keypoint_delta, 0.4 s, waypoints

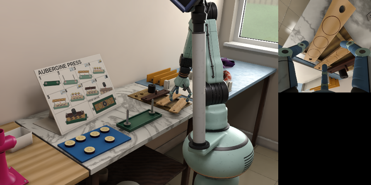R 274 652 1667, -6 98 20, -90 -14 42, 95, tips 0 -56 146, 48 28 147, -48 28 147. Base. Camera 721, 2 36 93, 100 -5 0

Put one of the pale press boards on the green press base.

R492544525520490448510522454t500500500i500500500m500500500
